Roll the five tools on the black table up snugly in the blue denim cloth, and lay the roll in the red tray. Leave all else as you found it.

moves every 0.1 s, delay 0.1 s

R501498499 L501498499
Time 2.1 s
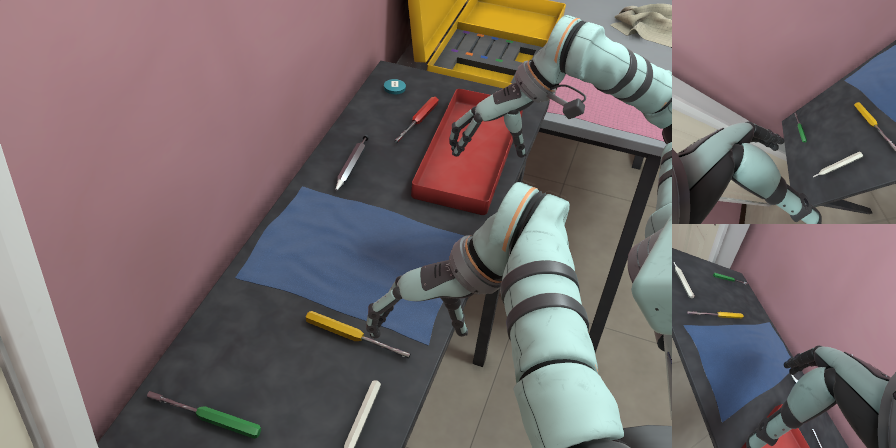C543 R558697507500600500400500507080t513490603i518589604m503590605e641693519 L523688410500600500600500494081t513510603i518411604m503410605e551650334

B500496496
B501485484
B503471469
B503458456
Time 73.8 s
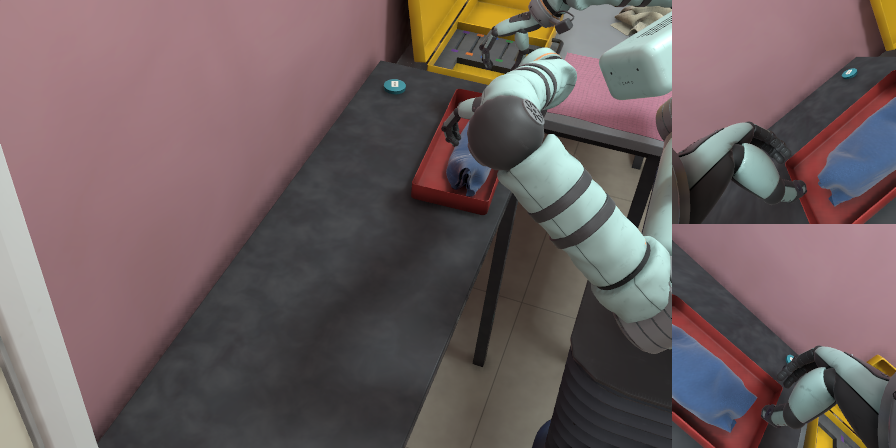C543 R579713598492599488406496534034t513516604i518563605m503563605e678683603 L556713537501599514594504466034t513484604i518437605m504437605e551652456

R501494501
hold
hold
hold
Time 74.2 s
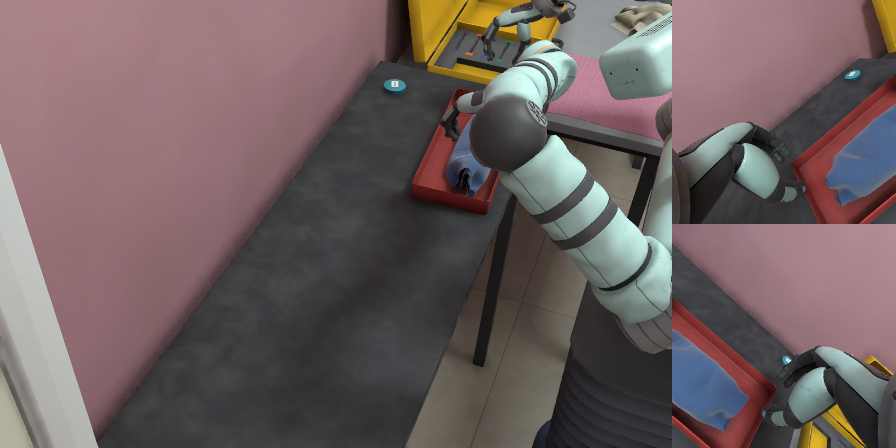C543 R579711599492599488406496534034t513516604i518563605m503563605e678683603 L556711536501599514594504466034t513484604i518437605m504437605e551650453

L501498498
hold
hold
hold
hold
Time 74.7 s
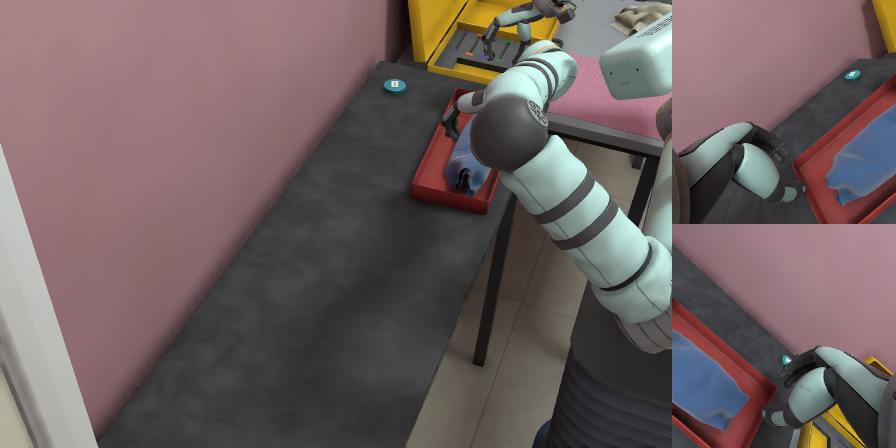C543 R579711599492599488406496535034t513516604i518563605m503563605e678683603 L556711536501599514594504466034t513484604i518437605m504437605e551650453

hold
hold
hold
hold
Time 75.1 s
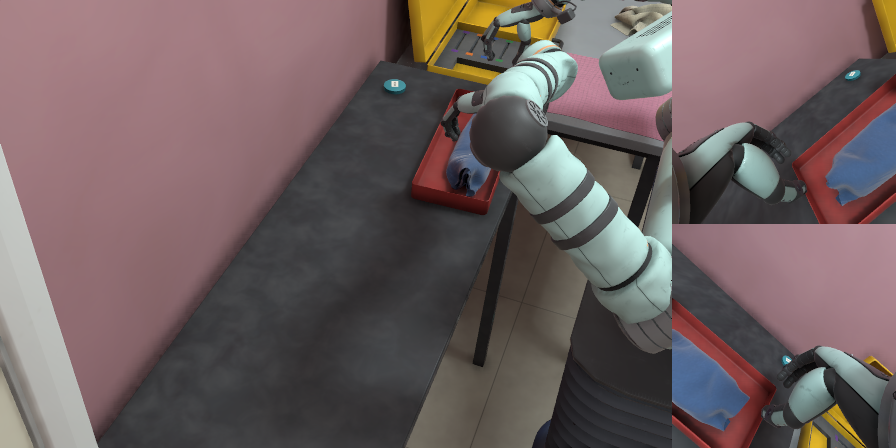C543 R579711599492599488406496535034t513516604i518563605m503563605e678683603 L556711536501599514594504466034t513484604i518437605m504437605e551650453

done
